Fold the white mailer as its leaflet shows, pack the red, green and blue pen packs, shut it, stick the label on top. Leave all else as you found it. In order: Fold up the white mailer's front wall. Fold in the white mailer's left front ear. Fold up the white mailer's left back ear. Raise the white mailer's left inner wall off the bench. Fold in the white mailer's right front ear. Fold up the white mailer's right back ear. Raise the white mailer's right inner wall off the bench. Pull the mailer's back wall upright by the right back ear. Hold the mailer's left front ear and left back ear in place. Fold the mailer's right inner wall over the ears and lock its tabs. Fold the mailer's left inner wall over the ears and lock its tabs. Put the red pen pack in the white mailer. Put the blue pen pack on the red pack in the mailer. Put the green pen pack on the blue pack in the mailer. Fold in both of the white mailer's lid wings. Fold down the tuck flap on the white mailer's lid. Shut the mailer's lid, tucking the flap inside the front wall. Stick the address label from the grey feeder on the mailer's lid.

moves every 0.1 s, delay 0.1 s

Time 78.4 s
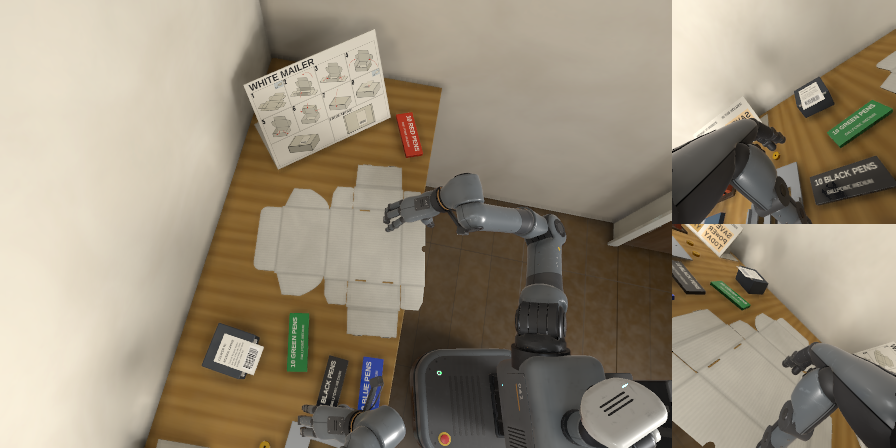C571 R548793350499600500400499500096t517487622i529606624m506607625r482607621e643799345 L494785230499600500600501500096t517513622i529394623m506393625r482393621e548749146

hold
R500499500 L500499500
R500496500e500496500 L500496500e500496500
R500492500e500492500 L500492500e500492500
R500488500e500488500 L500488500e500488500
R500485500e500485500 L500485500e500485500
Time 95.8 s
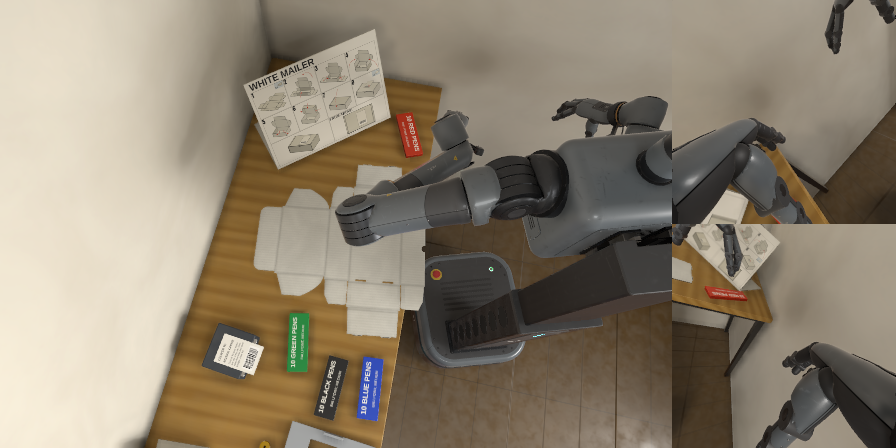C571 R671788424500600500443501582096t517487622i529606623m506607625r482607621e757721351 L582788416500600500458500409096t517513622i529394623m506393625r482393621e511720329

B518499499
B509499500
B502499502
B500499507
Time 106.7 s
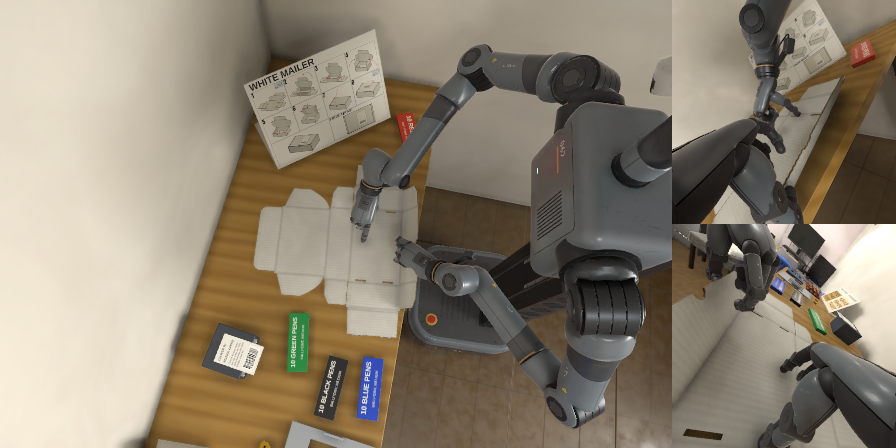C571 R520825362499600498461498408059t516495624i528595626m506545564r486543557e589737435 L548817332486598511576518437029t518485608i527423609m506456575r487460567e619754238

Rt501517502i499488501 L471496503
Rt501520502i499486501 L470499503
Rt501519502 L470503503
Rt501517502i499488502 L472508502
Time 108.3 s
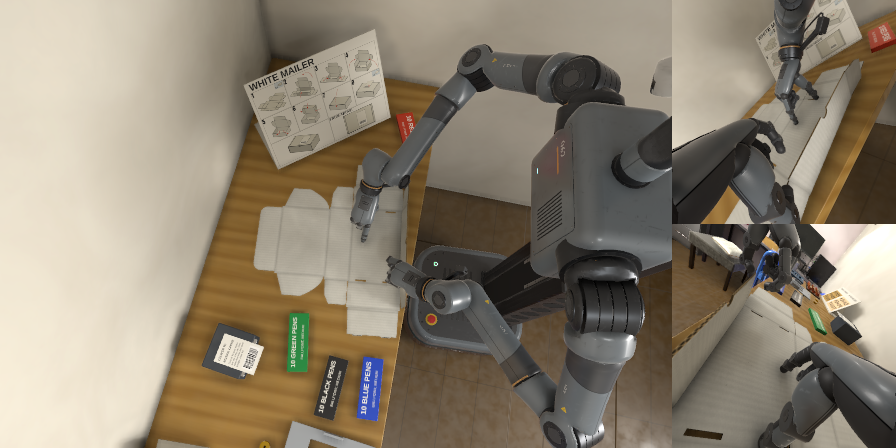C571 R520825362499600498461498408058t516495624i528595626m506545564r486543557e589737435 L546810311493600505580509441027t515483607i527423609m506456575r487459567e620739222

Rt501519502i499486502 L511495481
Rt501518502i499487502
Rt501517502i499488502
Rt501518502i499487501
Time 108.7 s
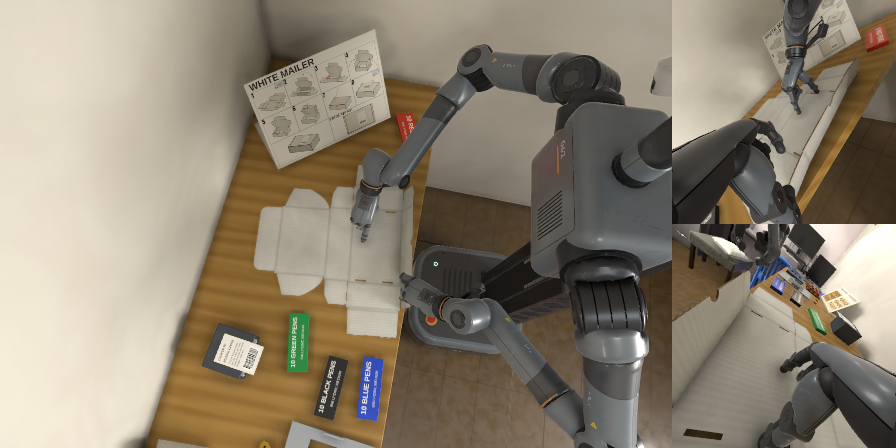C571 R520825362499600498461498408058t516495624i528595627m506545564r486543557e589737435 L551808304492600505581509443027t517484607i527423609m506456575r487459567e624734219

Rt501520502i499485501
Rt501521502i499484501
R501514502502500499500 L497502499
Rt501519502i499486502 L497503499
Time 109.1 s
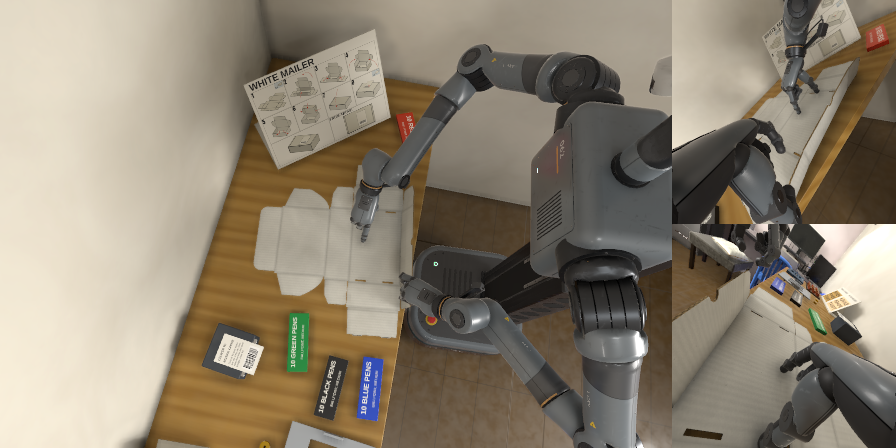C571 R520825362499600498461498408059t516495624i528595626m506545564r486543557e589737435 L551808304493600505581509443028t517484607i527423609m506456575r487459567e624734219

Rt501518502i499487502
hold
Rt501519502
Rt501521502i499484501 L497502501
Rt501522502i499483501 L494514502
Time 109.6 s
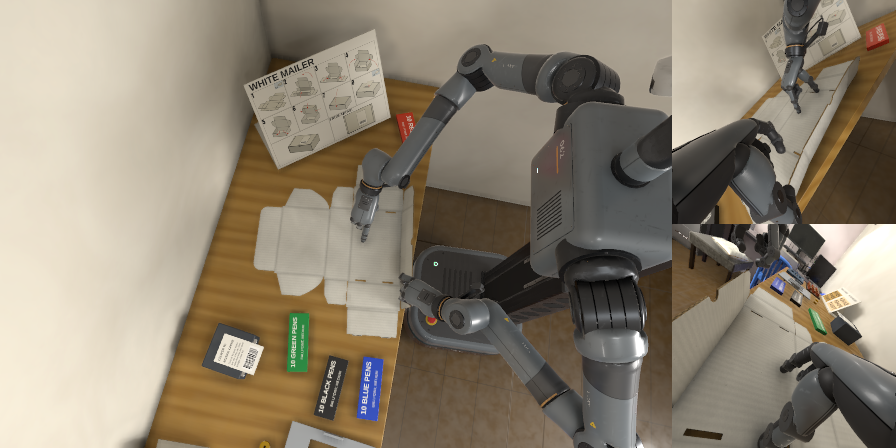C571 R520825362499600498461498408058t516495624i528595627m506545564r486543557e589737435 L550808304493600505581509443028t517484607i527423609m506456575r487459567e624734219

Ri499483501 L490527502
Rt501521502i499484502 L484522502500501500500
Rt501520502i499485502 L480510502500504500500
Rt501519502i499486502 L478503503500505499500
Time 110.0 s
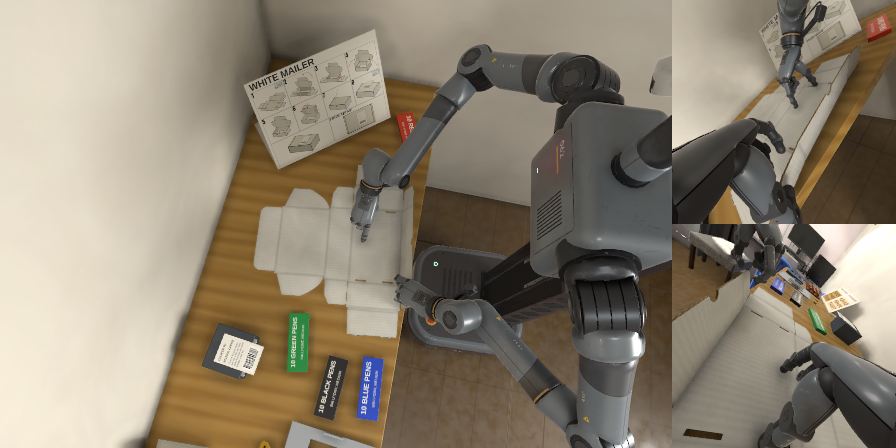C571 R520825362499600498461498408058t516495624i528595626m506545564r486543557e589737435 L547816304492600505581509442028t517484607i527423609m506456575r487459567e622739222

L477502503500506499500
Rt501521502i499484501 L476503505500510499500
Rt501522502i499483501 L475504507500514500500
Rt501523502 L477503511500516500500
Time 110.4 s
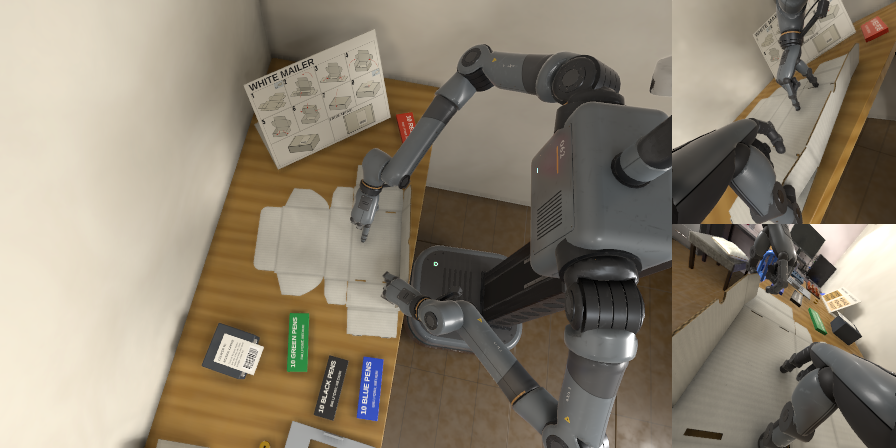C571 R520825362499600498461498408058t516495624i528595627m506545564r486543557e589737435 L539816306494600506574508434028t517484607i527423609m506456575r487459567e608738221

Rt501522502 L481502514500518499500
Rt501521502i499485502 L487499517501519499500
Rt501520502 L492496520501519500500
Rt501519502i499486502 L502491522504520501500
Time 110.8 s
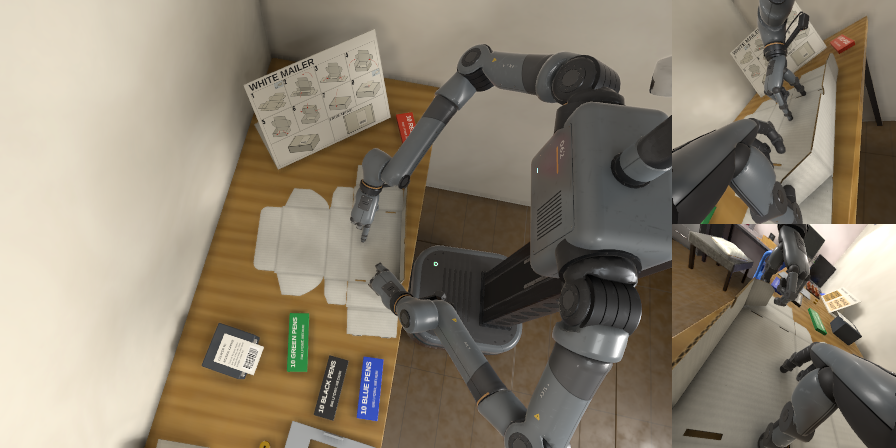C571 R520825362499600498461498408058t516495624i528595626m506545564r486543557e589737435 L531817312495600507555509417028t517484607i527423609m506456575r487459567e588732220

Rt501520502i499485501 L510487522508522502500t500500501
Rt501522502i499483501 L516489523507522502500
Rt501523502 L520494524503522501500
Rt501522502 L523499522500520503500
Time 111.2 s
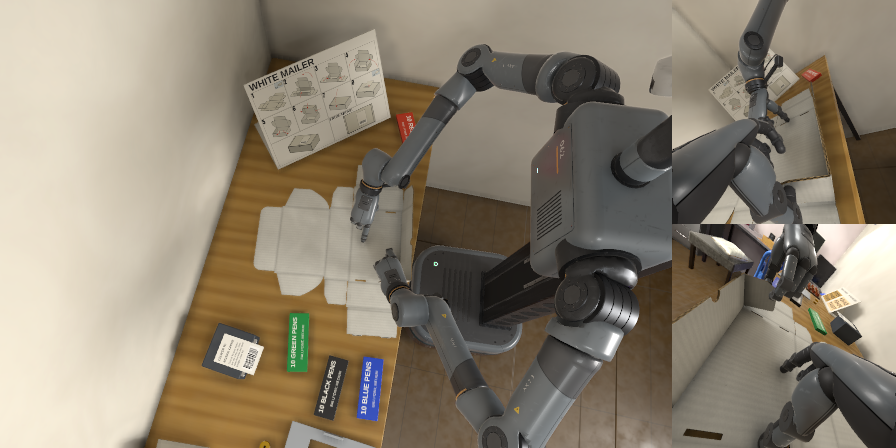C571 R520825362499600498461498408058t516495624i528595626m506545564r486543557e589737435 L536812322495599516525517405028t517485609i527423609m506456575r487459567e574723222

Rt501521502i499485502 L523503518499516507500t500499499
R501514502t501520502 L523507514500511510500
Rt501519502i499486502 L521509511500507511500
Rt501520502i499485501 L516510507500503511500
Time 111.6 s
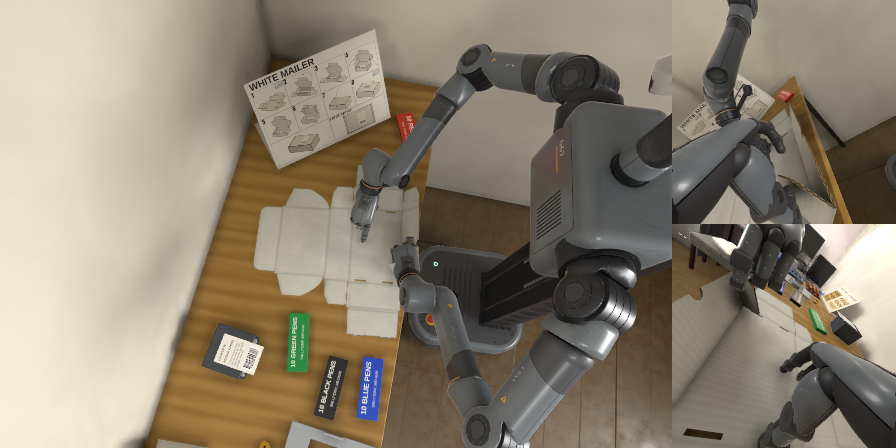C571 R520825362499600498461498408058t516495624i528595627m506545564r486543557e589737435 L546813330489598517500517402028t517484608i527423609m506456575r487459567e570725225

Rt501522502i499483501 L513510506501499510500
Rt501523502i499482501 L510511504501498507500
Ri499483501 L507510502500499502500t501500499
Rt501521502i499484502 L494502499500500494500
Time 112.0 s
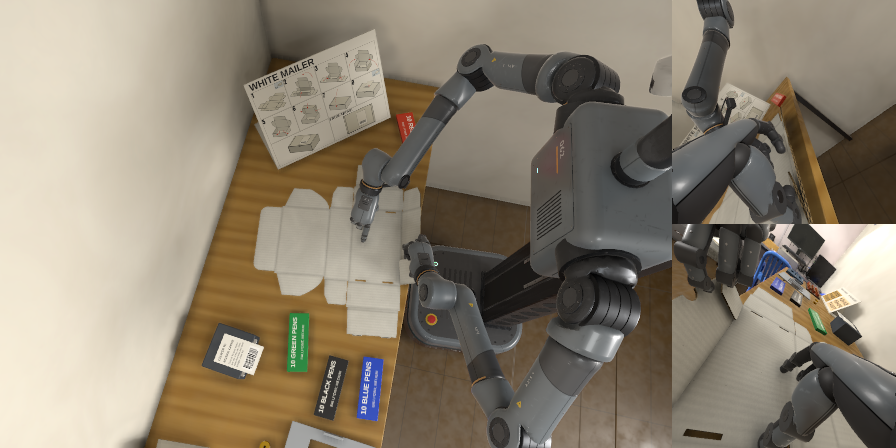C571 R520825362499600498461498408058t516495624i528595626m506545564r486543557e589737435 L553816332475595518496517402027t517484608i527423609m506456575r487459567e584736224

Rt501520502i499485502 L482493496500500487500
Rt501519502i499486502 L474488495500500484500t501500500
Rt501521502i499484501 L473487494499499483500
Rt501523502i499483501 L475483488499499487500
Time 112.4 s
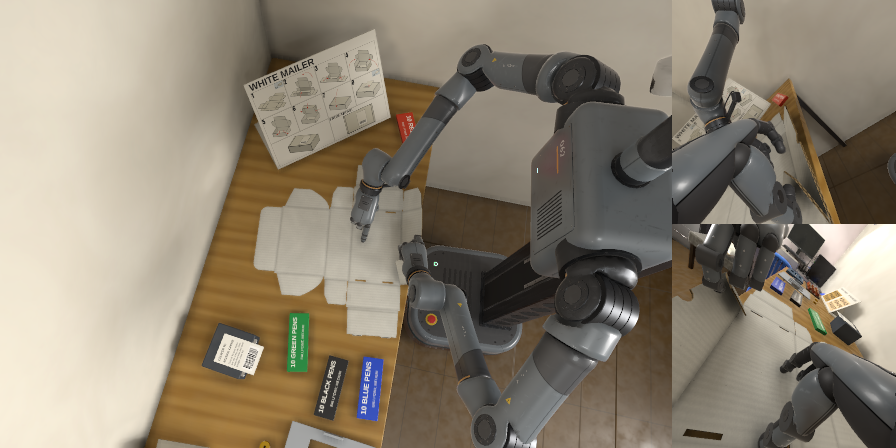C571 R520825362499600498461498408058t516495624i528595627m506545564r486543557e589737435 L549814332489598518498518402027t518483607i527423609m506456575r487459567e571727225

L478480480t500501500
Rt501522502 L481479477
Rt501521502i499484502 L481480476
Rt501520502i499485502 L472493479499499499500t499500500
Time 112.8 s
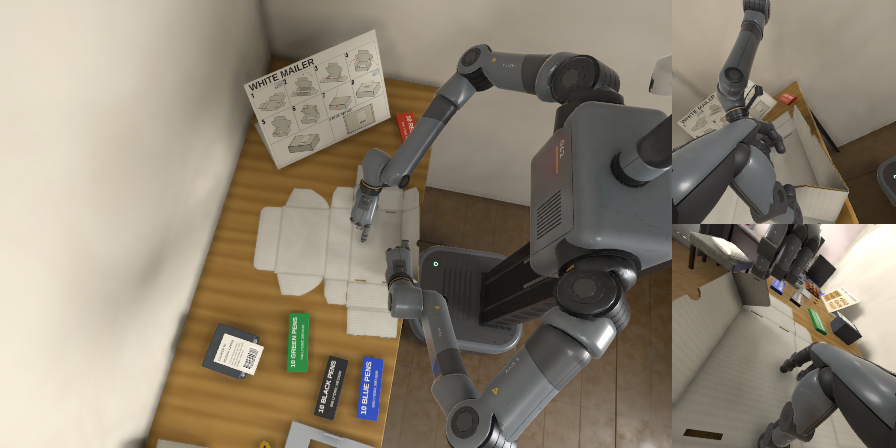C571 R520825362499600498461498408058t516495624i528595626m506545564r486543557e589737435 L540804323500598518501518402027t518484607i527423609m506456575r487459567e556701227

Ri499486501 L459511481498498499500
Rt501521502i499485501 L451521481497497499500
Rt501522502i499483501 L449523481497497500500
Rt501521502i499484502 L450523481497498500500
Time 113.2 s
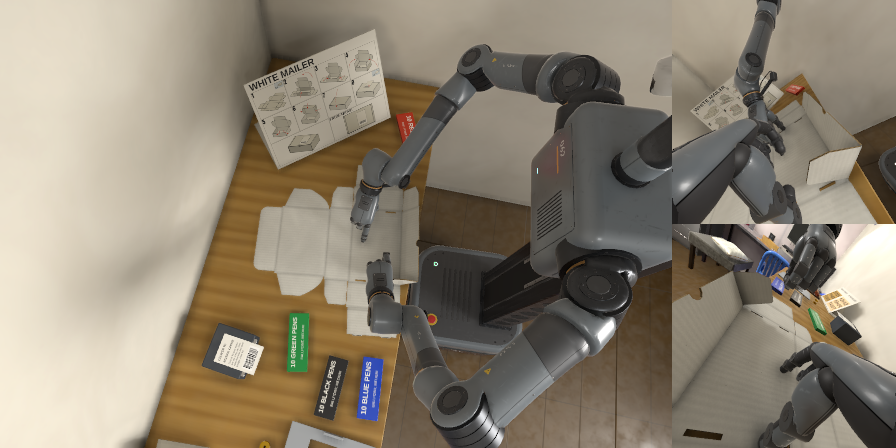C571 R520825362499600498461498408058t516495624i528595626m506545564r486543557e589737435 L526807315500599516504516401027t517484607i527423609m506456575r487459567e547694236

Rt501520502i499485502 L450523481497497500500e484512527
Rt501519502i499486502 L450523481498497500500e492520519
Rt501520502i499485501 L452524481498497500500e496529515
Rt501523502i499483501 L465527487498498500500e501534511
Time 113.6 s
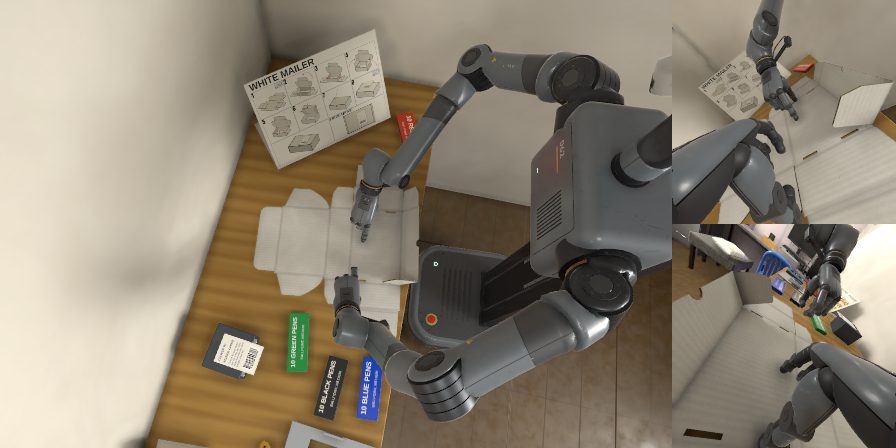C571 R520825362499600498461498408058t516495624i528595627m506545564r486543557e589737435 L505816307499599512508512401027t517484607i527423609m506456575r487459567e540698248

L484531494e506537505
Rt501522501 L495526498e508528501
Rt501521502i499485502 L498516500e505518500
Rt501520502 L497509500e503509500
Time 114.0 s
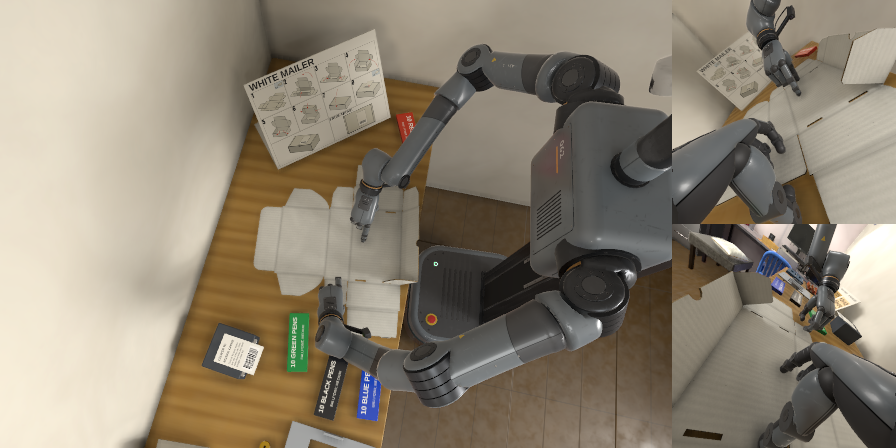C571 R520825362499600498461498408058t516495624i528595626m506545564r486543557e589737435 L496828304499599510509510401027t517484607i527423609m506456575r487459567e542713251

Rt501519502i499487501 L498508500
Ri499486501
Rt501521502i499485501
Rt501519502i499486502 L498506500t500501501
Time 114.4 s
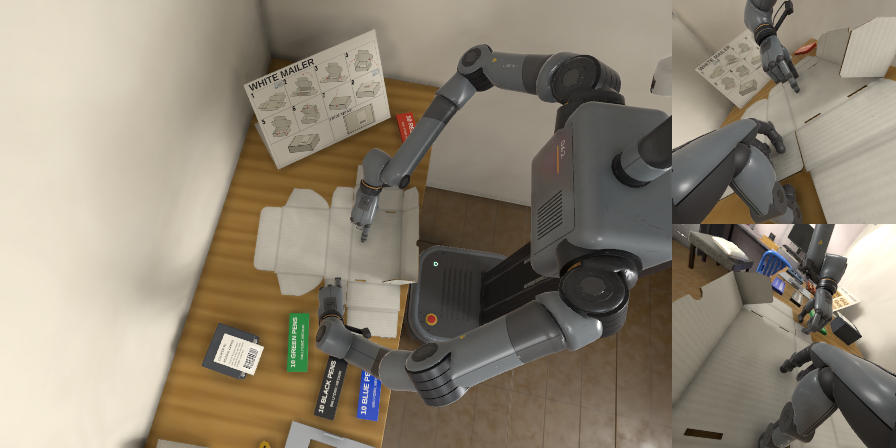C571 R520825362499600498461498408058t516495624i528595626m506545564r486543557e589737435 L496829304499599510510510401027t517483607i527423609m506456575r487459567e542714252

Rt501518502i499487502
Rt501517502i499488501
Rt501518502i499487501 L499505503
Rt501520502i499486501 L499503508
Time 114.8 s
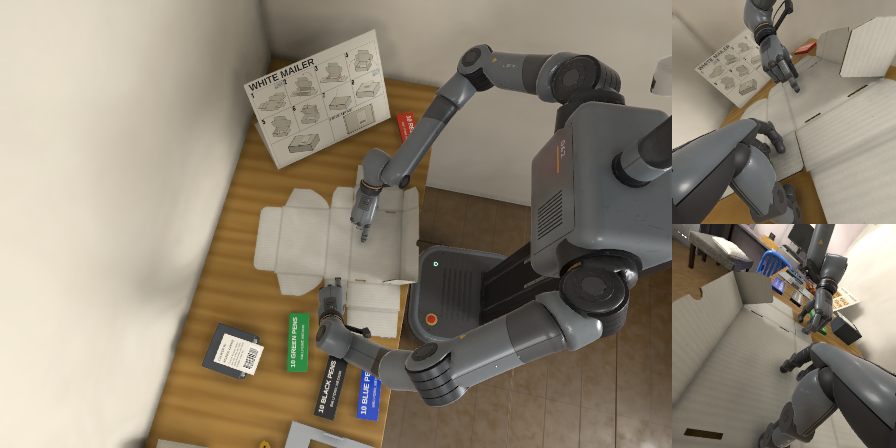C571 R520825362499600498461498408058t516495624i528595626m506545564r486543557e589737435 L496829304499600510510510401027t517484607i527423609m506456575r487459567e542714252

Rt501519502 L499503510t500501501
Rt501518502i499488502 L499503510
Rt501517502i499489501 L499503507
Rt501516502
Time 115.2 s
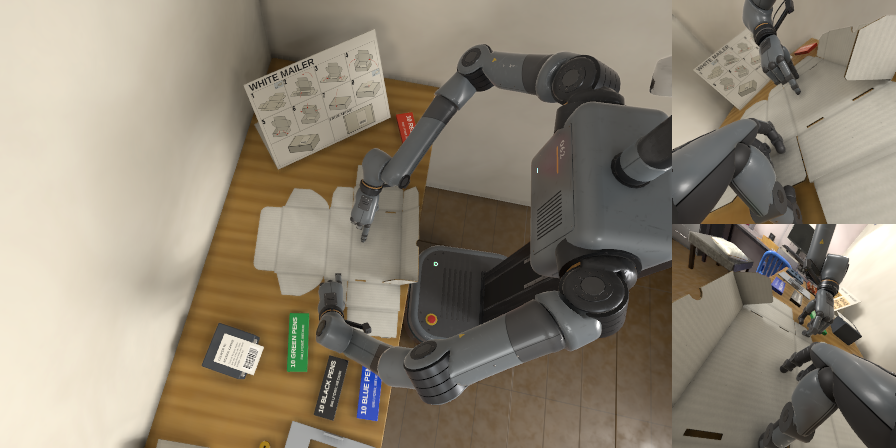C571 R520825362499600498461498408058t516495624i528595627m506545564r486543557e589737435 L497829307499600510510510401028t517485608i527423609m506456575r487459567e541714253

Rt501518502i499488501
Rt501517502
Rt501515502i500490502
Rt501514502i500491502 L498503502t501499500
L498503503
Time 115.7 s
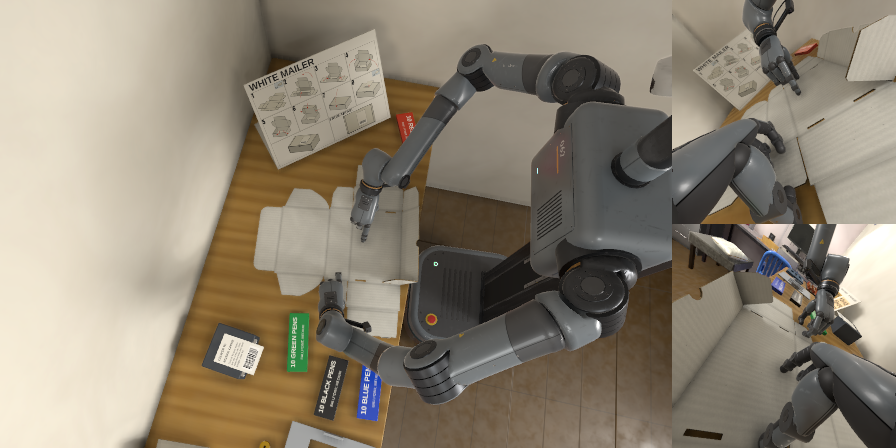C571 R520825362499600498461498408058t516495624i528595627m506545564r486543557e589737435 L497829308499600510510510401028t517485608i527423609m506456575r487459567e541714253

Rt501517502i499488501 L499503503
Rt501522502i499484501 L499503503t500499500
Rt501524502i499482501
Rt501523502i499483501
